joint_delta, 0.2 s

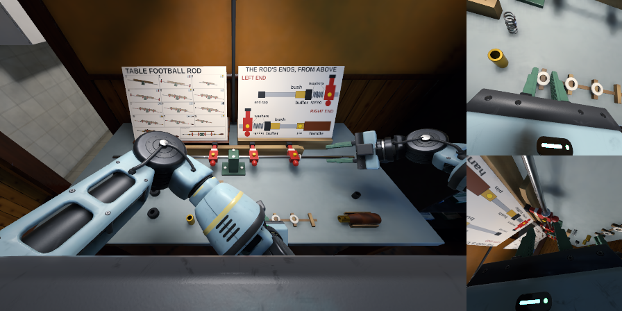R joints 91 78 -93 100 -45 40 69, 492 -341 1041, 43 70 -57, -80 1 -60, 38. L joints 93 -12 -118 112 -142 100 133, 317 -82 923, 71 0 -71, 0 -100 1, 25. Torso joints 503. Base. Head 0 46. Camera 113 0 1429, 69 0 -72, 0 -100 0

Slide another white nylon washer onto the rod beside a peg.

R500500500500500500501500 L506510509515504503502475 B500500500
